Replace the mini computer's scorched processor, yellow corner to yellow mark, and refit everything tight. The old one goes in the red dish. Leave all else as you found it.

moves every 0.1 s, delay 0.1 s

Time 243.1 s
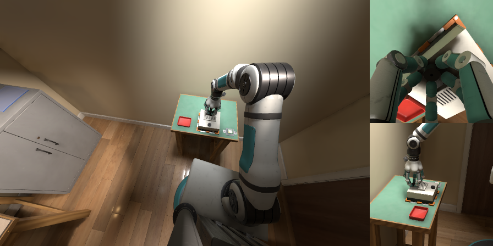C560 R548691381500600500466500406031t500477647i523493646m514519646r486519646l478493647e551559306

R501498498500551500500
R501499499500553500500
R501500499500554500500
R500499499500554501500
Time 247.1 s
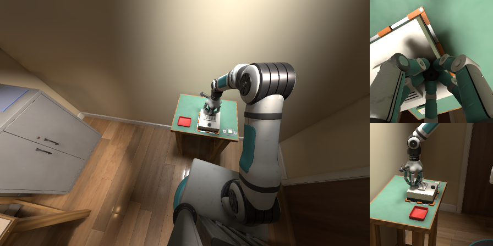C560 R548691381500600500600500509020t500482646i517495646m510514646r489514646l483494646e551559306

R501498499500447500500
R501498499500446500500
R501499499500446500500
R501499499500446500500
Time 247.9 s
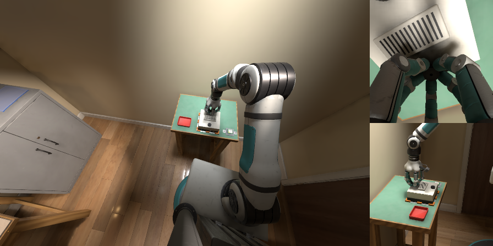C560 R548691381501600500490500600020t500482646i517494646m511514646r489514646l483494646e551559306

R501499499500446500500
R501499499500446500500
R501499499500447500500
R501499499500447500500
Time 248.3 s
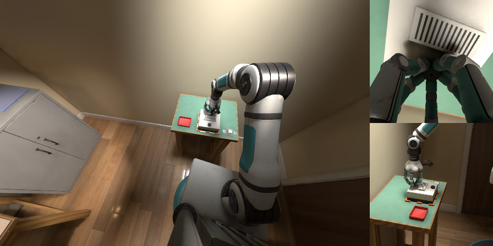C560 R548691381500600500422500563020t500482646i517494646m511514646r490514646l483494646e551559306

R501499499500446500500
R501499499500446500500
R501499499501446500500
R501499499501446500500
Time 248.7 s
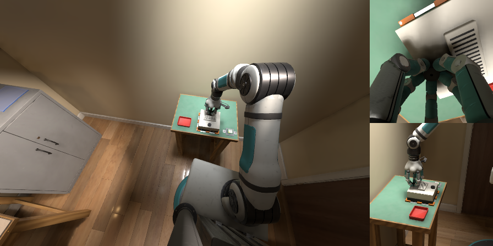C560 R548691381500600500401500490020t500482646i517494646m511514646r489515646l483495646e551559306

R501499499500447500500t500505497i493501496m495494496r505494496l507502496
R501499499500447499500t500501499i498500499m499498499r501498499l502500499
R501499499500449500500t500499500i501500500m501500500r500501500l499500500
R501499499500457500500m501500500
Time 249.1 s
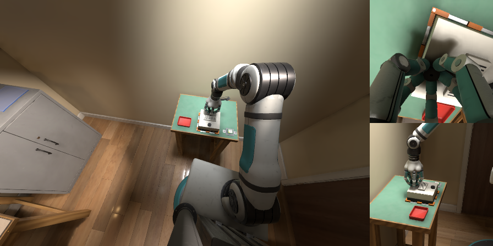C560 R548691381500600500430500429021t500482646i517495646m511514646r489515647l483495646e551559306

R501499499500469500500t500499500i501499500m501501500r500501500
R500499499500484500500t500499500i501499500l499500500
Rt500496500i504498500m502503499r498503499l497499499
R501499498501499500500l496499499
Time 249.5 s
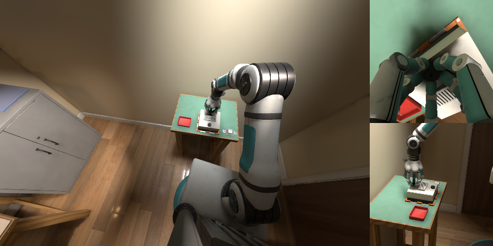C560 R548690381500600500479500402024t500480646i519494646m512516647r488517647l481494646e551559306

Rm502502500l497499500
Rm501502501
R500499499500503500500
R500499499500513500500
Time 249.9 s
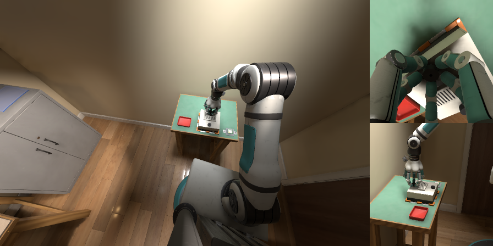C560 R548690381500600501480501402031t500477646i522493646m514518646r486519646l478493646e551558305

R500499499500525500500t500499500
R500499499500539500500
R501498499500549500500i501500500
R501498498500553500500
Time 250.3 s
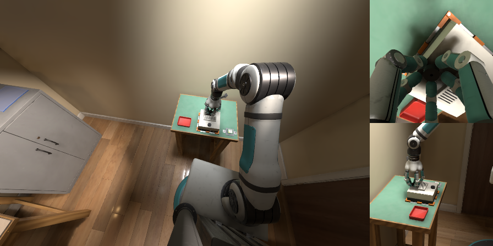C560 R548690381501600500447501415032t500476646i522493646m514519647r486519646l478493646e551559306

R501499499501553500500
R500499499501553500500
R500499499500554501500
R501499499500554501500
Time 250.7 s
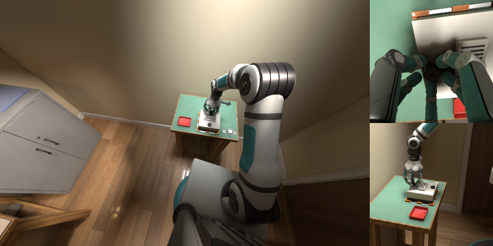C560 R548690381501600500403501476032t500476646i523493646m514519647r486519646l478493646e551558305

R501499499500554500500
R500499499500553500500
R500499499500553500500
R501499499501554500500
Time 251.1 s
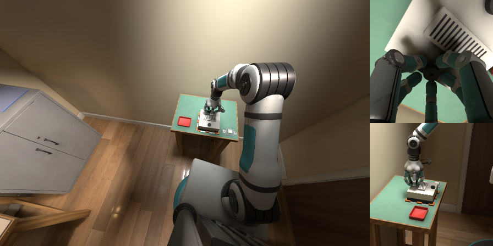C560 R548690381500600500415500552032t500476646i523493646m514519647r486519646l478493646e551559306

R501499499501554500500
R501498498500554500500
R501499498500554501500
R500499499501553500500
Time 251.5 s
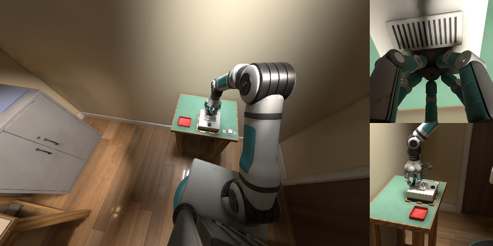C560 R548690381501600500468500595032t500476646i523493646m514519647r486519646l478493646e551559305

R500499499500553500500
R500499499500554500500
R501499499501554500500
R501499499501553500500
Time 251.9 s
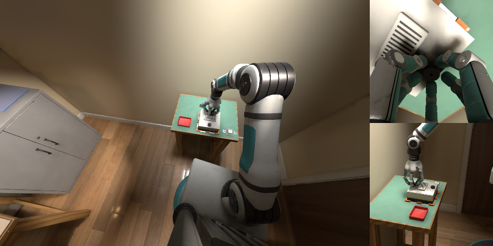C560 R548690381501600500545500590032t500476646i523493646m514519647r486519646l478493646e551559306

R501498499500553501500
R501499499500554501500
R501499499501554500500
R500499498501554500500
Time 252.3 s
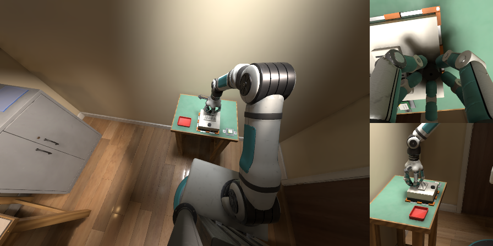C560 R548690381500600500598500522032t500476646i523493646m514519647r486519646l478493646e551559306

R500498499500554500500
R500499499500553500500
R501499499500553500500
R501499498501553500500m499499499
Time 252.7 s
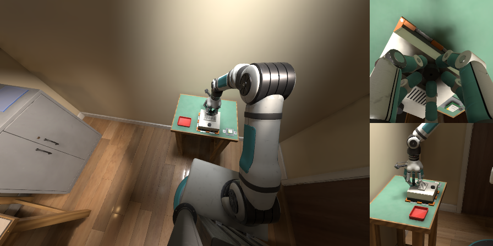C560 R548690381500600500584500446032t500476646i523493646m514519647r486519646l478493646e551559306

R501499499501546500500t500504500i496501500m497496499r502497500l504501500
R500499499500535500500t500507500i493502500m497496500r504495500
R500499499500520500500t500504500r505493500l504501500
Rt500505500m498497500r503497500l504501500
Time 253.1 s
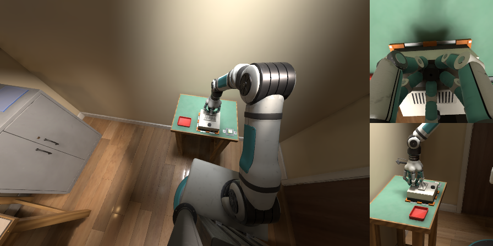C560 R548690381500600500533500406026t500479646i520493647m512517646r487517646l480494646e551559306

R501499499500492500500t500499500m497496500r500501500l504501500
R501499499500479500500i500500499m499500500l502501500
R501499499500464500500t500503498i494502497m497496497r504494497l504502497
R501499499500453500500t500507497i490503495m495492495r507490495l509503495
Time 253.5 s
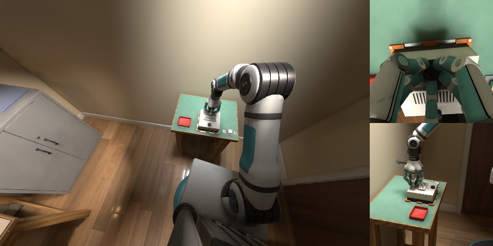C560 R548690381501600500540500409023t500480647i518494647m511515647r488517647l482494647e551559306

R501499499500448500500t500510495i487504493m493489493r509488493l512504493
R500499499500447500500t500509496
R500499499500446500500m494491494
R500499499500446500500t500508496i488503494r507489494l511505494
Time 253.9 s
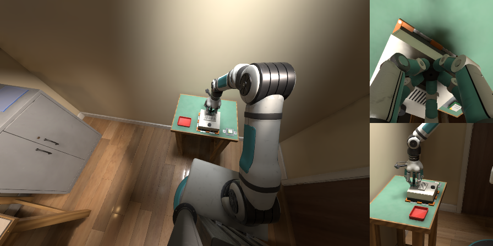C560 R548690381501600500591500459020t500482646i517495646m510514646r490515646l483493646e551559305

R501499498500447500500
R501499498500447500500
R501499498499446500500
R501499499499446500500
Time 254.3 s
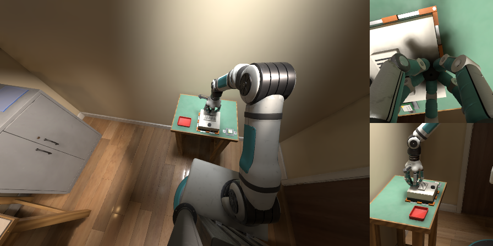C560 R548690381500600501594499535020t500482646i517495646m510514646r490515646l483494646e551558305

R501499499500446500500
R501499498500447500500
R501499498500447500500
R501499499500446500500
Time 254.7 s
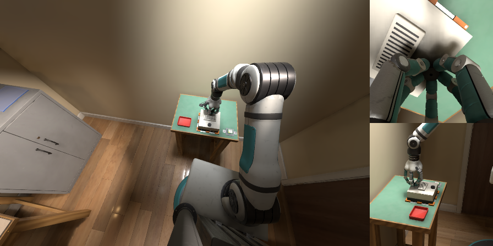C560 R548690381500600500541500591020t500482646i517495646m510514646r490515647l483494646e551558305

R501499499500446500500i487502493r507489493l510506494
R501499499500446500500
R501499499500446500500
R501499499500447500500
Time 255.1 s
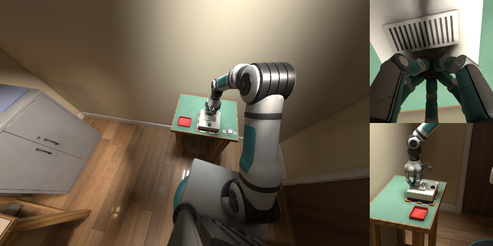C560 R548690381500600500464500593020t500482646i517495646m510514646r490515646l483494646e551558305

R501499499500447499500
R501499499500446499500
R501499499500446500500
R501499499500446500500
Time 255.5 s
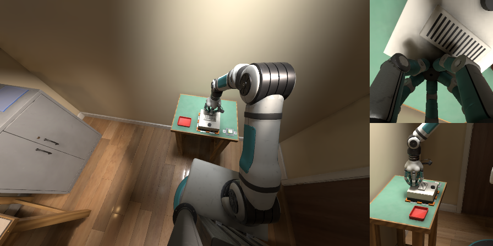C560 R548690381501600500413500549020t500482646i517495646m510514646r490515646l483494646e551559306

R501499499500446500500
R501499499500447500500
R501499499500447500500m494492495l509504495
R501499499500446500500t500504498i494501497m497496498r503494497l505502498
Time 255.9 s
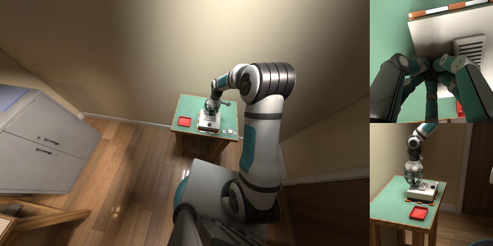C560 R548690381500600500407500464020t500482646i517495646m510514646r490515646l483494646e551559306

R501499499500446500500t500499500i500500501m501500500r501500500l501500500
R501499499500452500500i501500500r500501500l499500500
R500499499500462500500t500499500m501500500
R500500499501475500500i501499499m501500499r500500499l499500499
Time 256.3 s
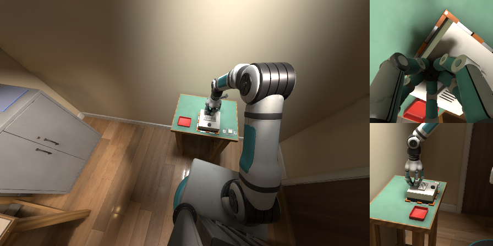C560 R548690381500600500458500409023t500481646i518495647m511515647r489516647l482494647e551559306

R501499499501489500500t500498500i501499500m501501500r499501500l499500500
R501499499t500497500i503498500m502503500r498503500l496499500
Rm502503500r498503500l497499500
Rl498500500
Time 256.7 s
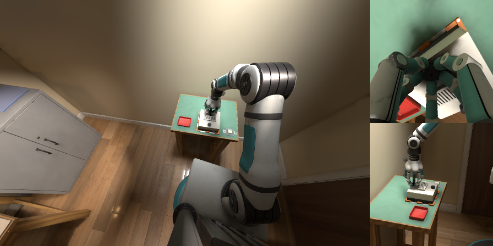C560 R548690381500600501479501402025t500479646i519494646m512516646r489517647l481493646e551558305

R500499499500506500500t500499500i502499500r498501500l499500500
R500499498500517500500t500499500l499500500
R501499498500531500500r499500500
R501498499500543500500t500499500
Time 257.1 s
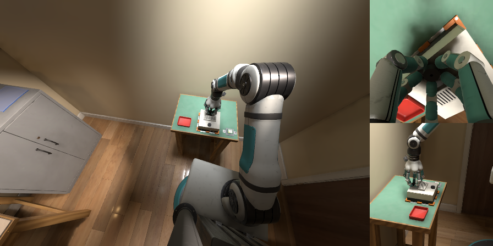C560 R548690381500600500468500405031t500477646i522493646m513519646r486519647l478493646e551558305

R501498499500551500500
R501499499500553500500
R501499499501553500500
R500499499501554500500
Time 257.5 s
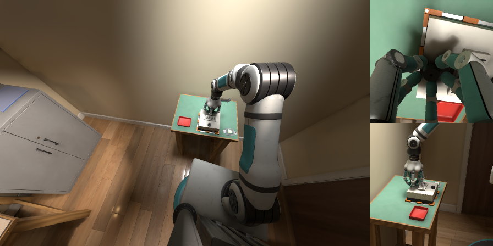C560 R548690381501600500415500448031t500476646i522493646m514519646r486519647l478493646e551559306

R500499499500554500500
R501499499500553501500
R501499499501553500500
R501499499501554500500
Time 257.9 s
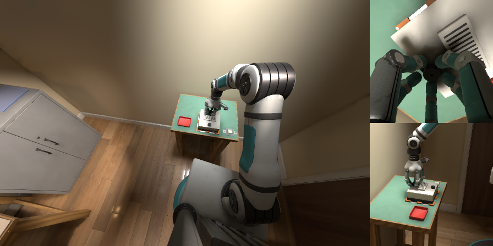C560 R548690381501600500401501514031t500476646i522493646m514519646r486519647l478493646e551559306

R500499499500554500500
R501499499500554501500
R500499499500553501500
R501498498500553500500
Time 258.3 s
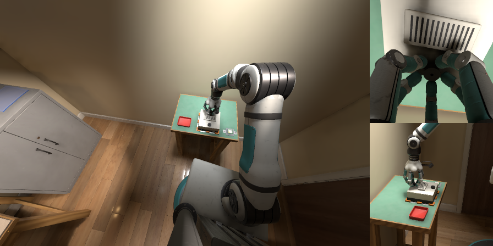C560 R548690381501600500440500580031t500476646i522493646m514519646r486519647l478493646e551559306

R500499498500553500500
R500499499501554500500
R501499499501554500500
R501498499500554500500
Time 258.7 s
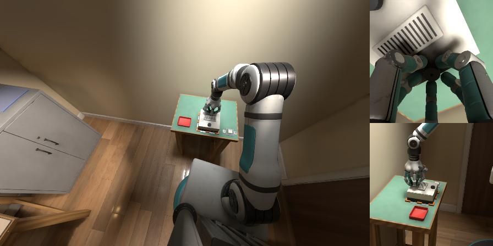C560 R548690381500600500524500597031t500476646i522493646m514519646r486519647l478493646e551558305

R501499499500553501500
R500499499501553500500
R501499499501554500500
R500499499500554500500
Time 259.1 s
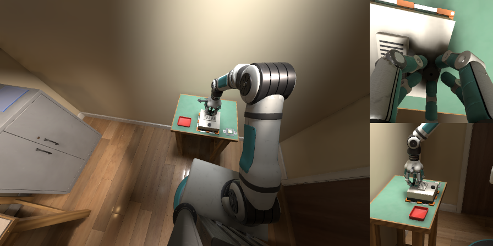C560 R548690381500600500586499551031t500476646i522493646m514519646r486519647l478493646e551558305

R501499499500553501500
R500499499500553500500
R501499499501554500500
R500499499501554500500
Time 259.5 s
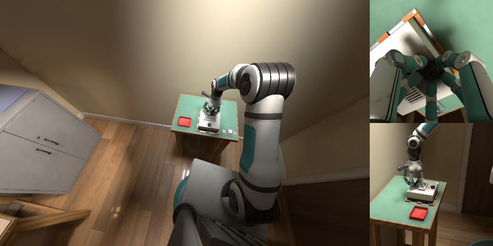C560 R548690381500600500597500475031t500476646i522493646m514519646r486519647l478493646e551559306

R501498498500553500500
R501499498500550500500t500502500i498501500m499499500r502498500l502501500
R501499499501541500500t500504500i496502500m498497500r503496500l504501500
R500499499501529500500t500504500r503496500
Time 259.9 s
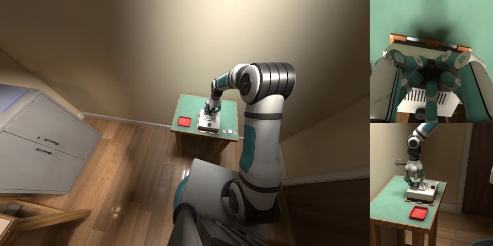C560 R548690381500600500560500420031t500476646i522493646m514519646r486519647l478493646e551558305

R500499499500515500500t500504500i496501500m498497500r503495500l504501500
R500499499500501500500t500504500i496501500m498496500r503495499l504501500
R501499499500486500500t500502500i496501500m498497500r500499499l505502500
R501499499500473500500t500499500i500499500m499498500l499500500
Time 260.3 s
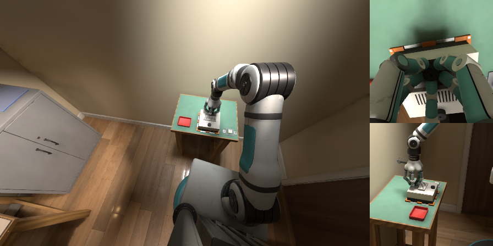C560 R548690381501600500529500404023t500481647i518494647m511516646r489516647l481494647e551558305

R501499499500460500500t500503498i495501497m498497498r504494497l505502497
R501499499500451500500t500507496i491503494m495493495r508490494l510504494
R501499499500447500500t500510495i488504493m493490493r509488493l513505493
R501499499500447500500t500509496m494491494
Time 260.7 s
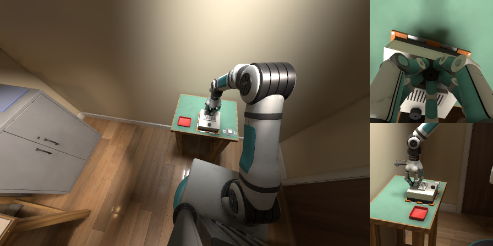C560 R548690381501600500567500426021t500481646i517494646m510515646r489515647l482494647e551558305

R501499499500447500500
R501498499500446500500
R501498499500446500500i489502495m494492495r507489494
R501499499500446500500
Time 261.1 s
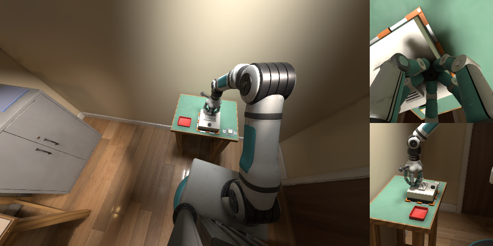C560 R548690381500600500600500505019t500482646i517495646m510514646r490514646l483494646e551558305

R501499498500446500500
R501499498500447500500
R501499499500447500500
R501499499500446499500i488503494
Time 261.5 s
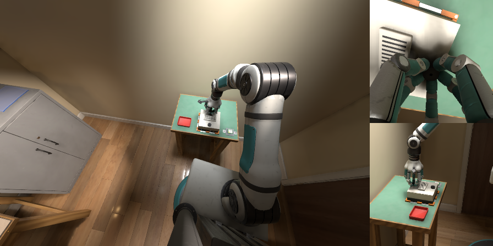C560 R548690381500600501574500568019t500482646i517494646m510514646r490514647l483494646e551558305

R501499498500446499500
R501499498500446500500
R501499498499446500500
R501499499500447500500
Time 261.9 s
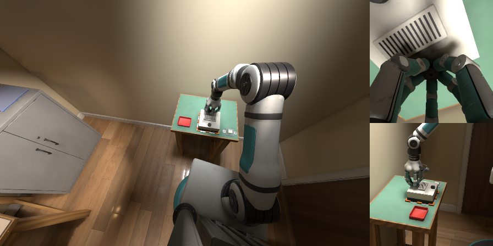C560 R548690381500600501494499600019t500482646i517495646m511514646r491514647l483494646e551558305

R501499499500447500500
R501499499500446499500
R501499499500446499500
R501499499500446500500
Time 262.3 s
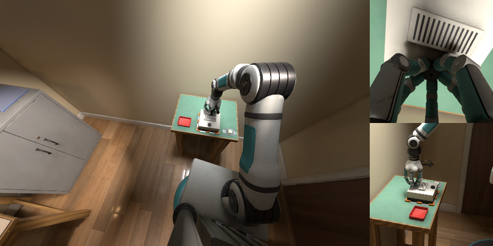C560 R548690381500600500432500574020t500482646i517495646m511514646r491515647l483494646e551559306

R502499499500446500500
R502499499500447500500
R501499499500447500500i487502493m493491494r505488493
R501499499500446500500
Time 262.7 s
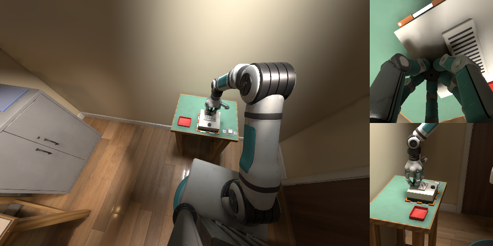C560 R548690381500600500400500503020t500482646i517495646m510514646r490515647l483494646e551558306

R501499499500446500500t500506497i491501495m495493496r504491495l508503495
R501499499500446500500t500502499i497500499m499498499r502497499l503501499
R501499499501448500500t500499500i501500500m501500500r501500500l500501500
R501499499501456500500m501500500r500501500l499500500
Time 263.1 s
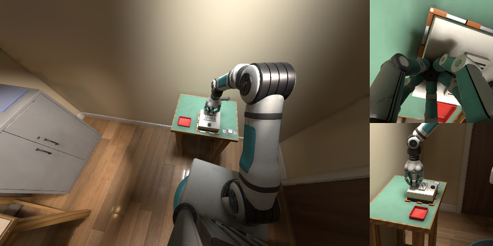C560 R548690381500600500434500425020t500482646i517495646m510515646r489515647l482494646e551559306

R501499499500467500500t500499500i501500500m501500500
R501500499500481500500t500499500i501499500m501501500r500501500
R500500499500493500500t500497500i503499500m502502500r499502500l498499500
Rt500496500i504498500m503504500r498503500l496499500
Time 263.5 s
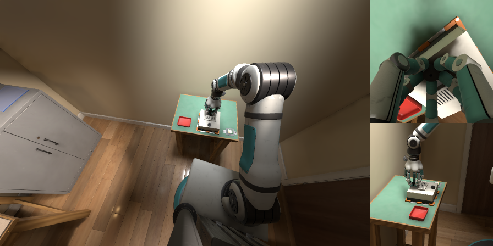C560 R548690381500600500477500403023t500480647i518495646m511516646r489516647l481494647e551558306

Rt500497500i503499500m502502500r498503499l496499499
R501498499500501500500i502499500r498503499l498499500
R501498499500510500500m501501500r499501499l499500500
R501498499501522500500r499500500
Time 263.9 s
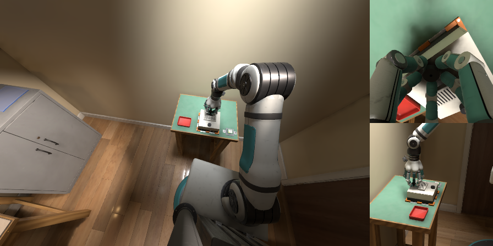C560 R548690381500600500479500402031t500477647i522493646m513518646r487519647l477493646e551559306

R501498499501536500500t500499500
R501498499500547500500
R500499499500553500500
R500499499500554500500
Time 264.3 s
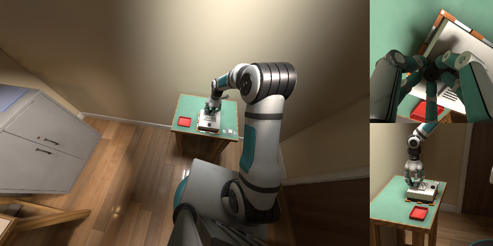C560 R548690381500600500436500423032t500476646i522493646m514519646r486520647l477493646e551558305

R500499499500554500500
R501499499500555500500
R501499499501555500500
R501498499501554500500
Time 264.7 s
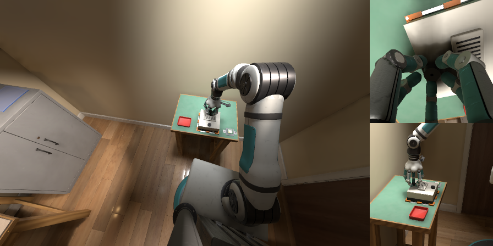C560 R548690381500600500401500483032t500476647i522493646m514519646r486520647l477493646e551558305

R500498499500554500500
R500499498500555501500
R501500499500555501500
R501499499500554500500
